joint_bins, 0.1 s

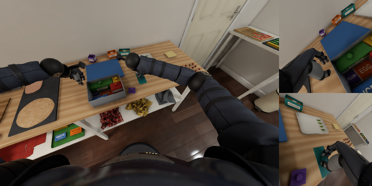R joints 70 13 -76 89 33 -106 98, 586 -33 110, 0 1 -100, 84 -55 0, 13, tips 15 34 124, 24 61 125, 7 63 125, -10 41 57, -22 41 52. L joints 105 68 -118 112 54 -59 72, 544 348 125, -1 -1 -100, -97 -26 1, 25, tips 15 -27 124, 24 -67 125, 6 -67 125, -10 -40 66, -21 -39 59. Torso joints 712. Base. Camera 122 -3 573, 57 -3 -82, -5 -100 0

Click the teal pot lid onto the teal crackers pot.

131 128 129 128 130 126 127 0 128 128 128 128 128 128 128 128 128 128 128 128 128 128 128 128 128 128 128 128 128 128 67 128 128 128 128 128 128 128 128 128 128 128 128 128 128 128 128 128 128 128
